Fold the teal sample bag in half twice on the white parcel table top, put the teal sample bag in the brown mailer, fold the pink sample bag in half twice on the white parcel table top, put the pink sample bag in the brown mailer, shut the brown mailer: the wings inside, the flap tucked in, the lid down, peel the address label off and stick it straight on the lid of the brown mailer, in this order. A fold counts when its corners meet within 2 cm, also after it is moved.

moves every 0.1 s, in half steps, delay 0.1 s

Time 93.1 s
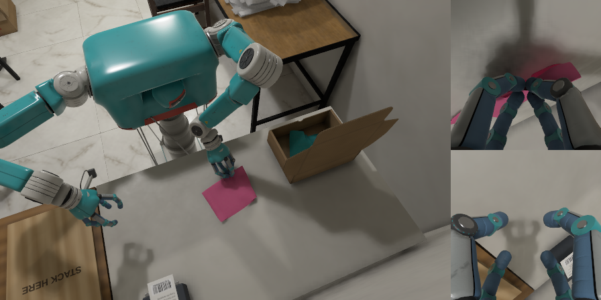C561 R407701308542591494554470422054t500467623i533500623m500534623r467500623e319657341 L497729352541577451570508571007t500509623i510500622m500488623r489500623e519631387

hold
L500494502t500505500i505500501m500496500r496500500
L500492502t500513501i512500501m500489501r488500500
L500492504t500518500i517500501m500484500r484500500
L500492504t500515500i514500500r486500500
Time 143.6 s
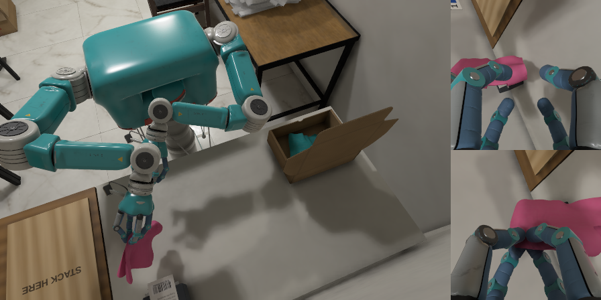C561 R435677285475557422580558517006t500490621i510500621m500509621r491500621e377632330 L437690331477564427446554565043t500528623i528500623m500472623r472500623e518676381

hold
hold
hold
hold
L502498502498502500500
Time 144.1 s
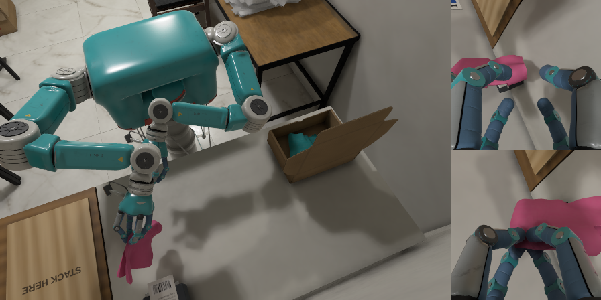C561 R435678285475557422580558517006t500490621i510500621m500509621r491500621e377632330 L438690331477564427446554565043t500528623i528500623m500472623r472500623e518676381

L516502497496514496500
L533508491492528493500
R500498502 L553514484487546491500
L566522479485560487500
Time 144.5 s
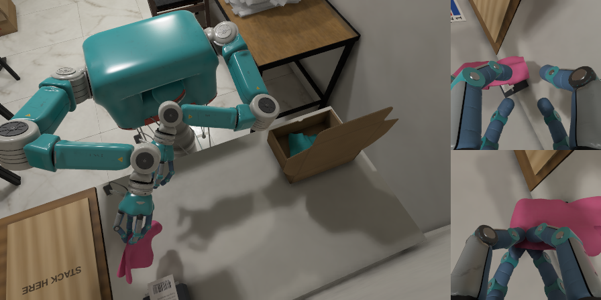C561 R435678285475557422580558517006t500490621i510500621m500509621r491500621e377632330 L442691329468562429458558570043t500528623i528500623m500472623r472500623e524677383

L566524473485566485500
L561524469483566485500e573474544
L545520465483558487500e542470525
L535514463485552489500
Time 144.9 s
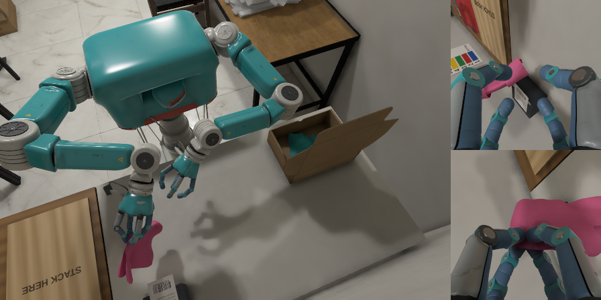C561 R435678285475557422580558517006t500490621i510500621m500509621r491500621e377632330 L456697323444560443500569572043t500528623i528500623m500472623r472500623e543677393

L527514460487550489500
L520514455487550489500
L512516453485550489500e448542472
L510514455485550489500e432544467
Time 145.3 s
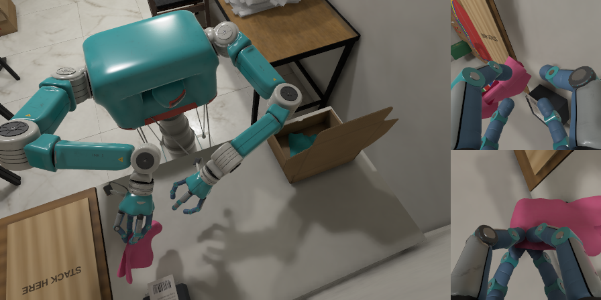C561 R435678285475557422580558517006t500490621i510500621m500509621r491500621e377632330 L462701312429560463534575556043t500528623i528500623m500472623r472500623e539679391

L509514457487546489500e427518462
L509514457489544489500
L509510463491538491500
L506508470491528493500
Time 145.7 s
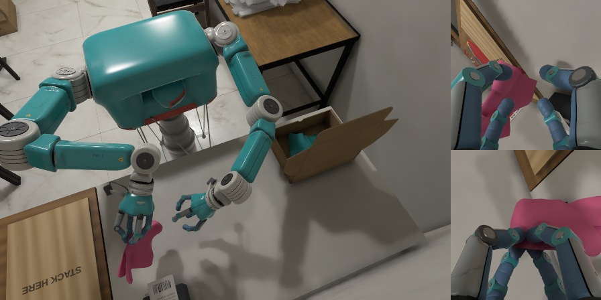C561 R435678285475557422580558517006t500490621i510500621m500509621r491500621e377632330 L464704304424563483555576536043t500528623i528500623m500472623r472500623e522679382

L508506475492522493500
L505504484494514496500
L502502496498506498500
hold
